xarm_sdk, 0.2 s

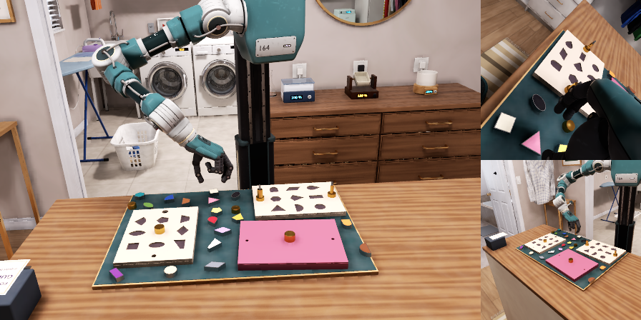R 319 -259 976, 0 1 -100, 20 98 1, 49, tips 15 15 124, 24 79 125, 6 79 125, -10 40 66, -21 39 60. Base. Camera 1405 -462 1495, -89 24 -39, 27 96 -4
arm.set_servo_cartesian([318.9, -259.2, 976.1, 179.5, 0.1, 168.2])
arm.set_gripper_position(434)
arm.move_thumb(15.0, 14.7, 124.4)
arm.move_index(23.7, 79.0, 125.4)
arm.move_middle(6.0, 78.5, 125.4)
arm.move_ring(-10.1, 40.2, 66.0)
arm.move_little(-21.4, 38.9, 59.9)
base.move(0.0, 0.0, 0.0)

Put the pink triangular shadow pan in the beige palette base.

arm.set_servo_cartesian([318.8, -261.6, 953.2, 179.9, 0.1, 168.8])
arm.set_gripper_position(437)
arm.move_thumb(15.1, 15.1, 124.4)
arm.move_index(23.6, 79.2, 125.5)
arm.move_middle(6.0, 78.7, 125.4)
arm.move_ring(-10.2, 40.3, 65.8)
arm.move_little(-21.1, 39.4, 59.7)
base.move(-0.1, -0.1, 0.0)
